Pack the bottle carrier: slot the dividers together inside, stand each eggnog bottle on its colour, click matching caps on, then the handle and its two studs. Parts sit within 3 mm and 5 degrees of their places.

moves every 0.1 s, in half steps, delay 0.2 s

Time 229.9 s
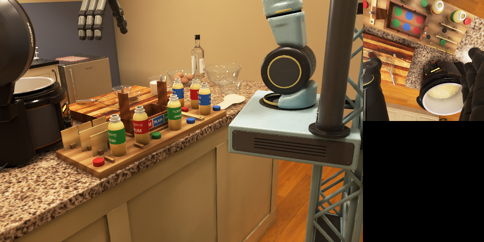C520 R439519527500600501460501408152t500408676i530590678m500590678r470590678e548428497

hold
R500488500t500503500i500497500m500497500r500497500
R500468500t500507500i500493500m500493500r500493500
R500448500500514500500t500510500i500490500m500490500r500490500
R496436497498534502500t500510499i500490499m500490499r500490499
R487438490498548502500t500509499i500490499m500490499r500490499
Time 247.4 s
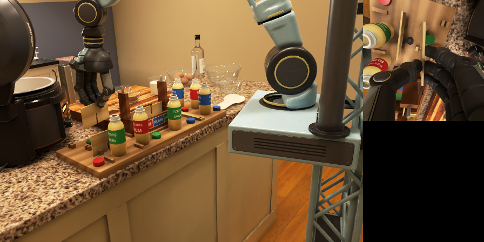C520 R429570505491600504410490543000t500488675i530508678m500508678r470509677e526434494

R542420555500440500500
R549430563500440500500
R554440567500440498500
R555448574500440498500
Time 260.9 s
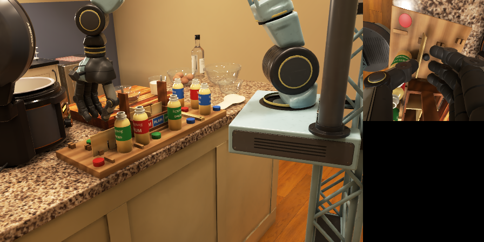C520 R434578487493600505416492553017t500479676i530519678m500519678r470519678e526434486

hold
R500498500
hold
hold
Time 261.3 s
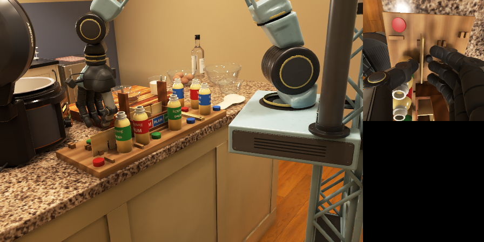C520 R434583487493600506424491565017t500478676i530519678m500519678r470519678e523435485

hold
R500518502
R500536502
R500548502
R500546500
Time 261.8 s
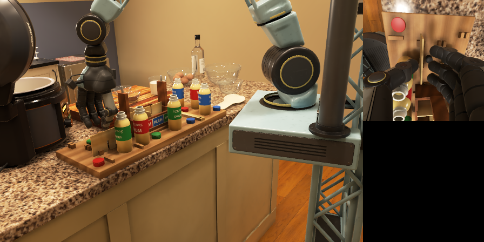C520 R434585488493600506424491564017t500478676i530519678m500519678r470519678e523436485

R502530500
hold
hold
hold
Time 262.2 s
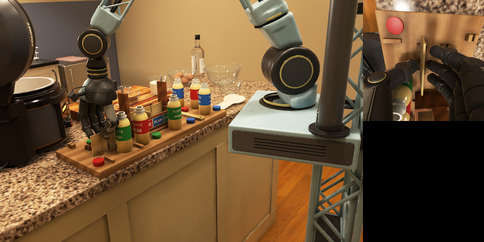C520 R434593488493600506424491564017t500478676i530519678m500519678r470519678e517439485

Rt500502500i500498500m500499500r500498500
Rt500505500i500495500m500496500r500494500
R500500500t500505500i500495500
Rt500505500i500495500m500496500r500494500
Rt500505500i500494500m500496500r500494500
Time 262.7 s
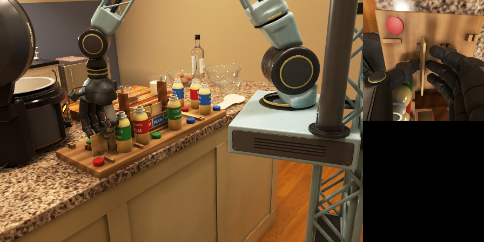C520 R434592488493600506424491564015t500480676i530518678m500518678r470518678e517439485

Rt500505500i500495500m500496500r500494500
Rt500505500i500494500m500496500r500494500
Rt500501500i500495500m500495501r500499500
Rt500500499i500499499m500495500r500499499
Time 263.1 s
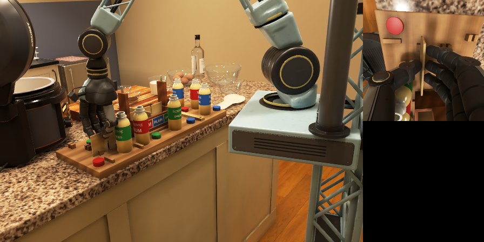C520 R434593488493600506424491564005t500485676i530512678m500513678r470511679e517439485

Rt500503499i500498499m500500499r500497499
Rt500515494i500493497m500496497r500491497
Rt500526487i500486494m500490495r500485494
Rt500533481i500481491m500484493r500481491
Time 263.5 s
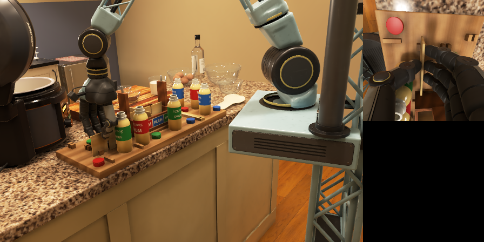C520 R434592488493600506424491564001t500485676i530510678m500510678r470510679e517439485

Rr500481491
R502496500t500531482
R502476500
R500450500
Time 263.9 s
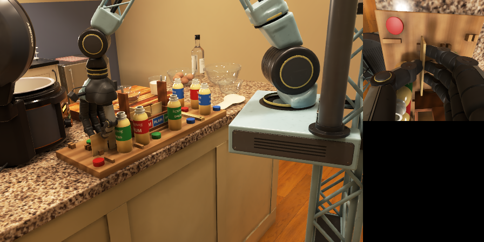C520 R434593488493600506424491564000t500488676i530509678m500509677r470509679e517439485

R500418500
R500400500
R500388500
R500388502500504498500
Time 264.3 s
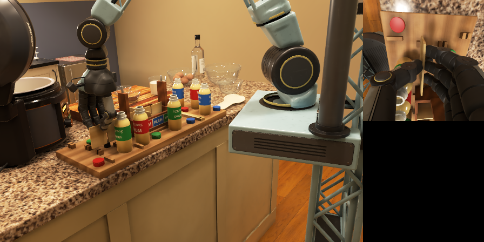C520 R434583488493600506424491564000t500488676i530509678m500509677r470509679e523436485

R503388509500520498500
R507392517500538498500
R518404539500548500500
R530420564500552500500
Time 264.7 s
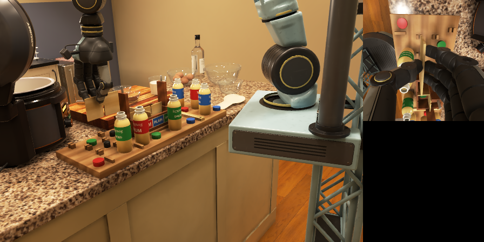C520 R434560488493600506428491568000t500488676i530509678m500509677r470509679e536430485

R541444584500554498500
R546466594500554498500
R547486599500554498500
R549498599500554498500
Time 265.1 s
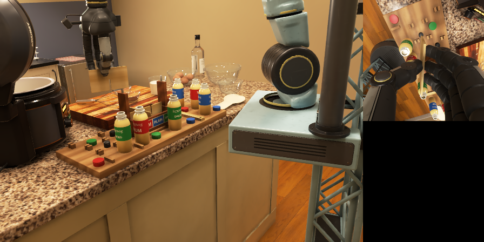C520 R440543500495600508456491590000t500488676i530509678m500509677r470509679e548427486

R551504601500552498500
R551508601500552500500
R549518599500552500500
R549530597502554498500
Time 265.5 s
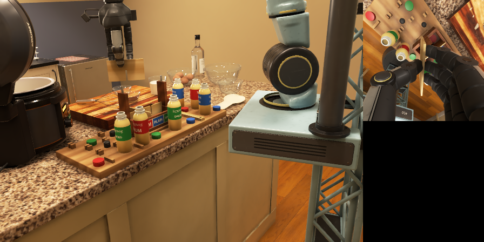C520 R450542520499600508493492599000t500488676i530509678m500509677r470509679e552426489

R543550588502554498500
R537568575502552498500
R528586555500552500500
R517594535500548500500m500486493r500480490
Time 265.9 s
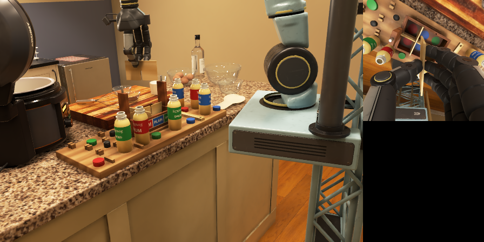C520 R460548540503600508531492595000t500488676i530509678m500509677r470509679e551426492

R509586518502534500500
R503566505502516500500
R502536498
hold
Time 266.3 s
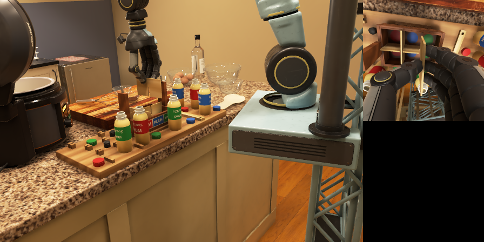C520 R464566548505600506560492580000t500488676i530509678m500509677r470508678e540430495

hold
hold
R500500500
hold
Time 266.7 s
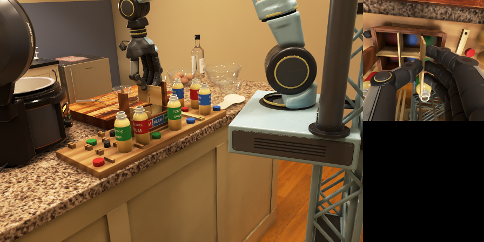C520 R464571548505600507561491579000t500488676i530509678m500509677r470508678e537430496

R500502500502504498500
R500504502502506498500
R500506502
R500508502500502500500
R500520500
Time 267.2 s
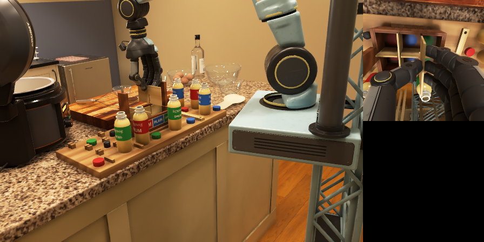C520 R464571548506600508563490577000t500488676i530509678m500509677r470508678e536431496

R500534500
R500536500
R502528500
R502522498
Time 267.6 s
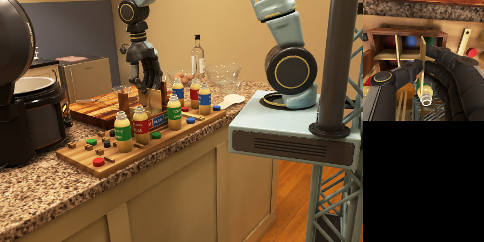C520 R463575548506600508563490577000t500488675i530509678m500509677r470508678e534432496

hold
Rm500485493r500481491
hold
R500510500
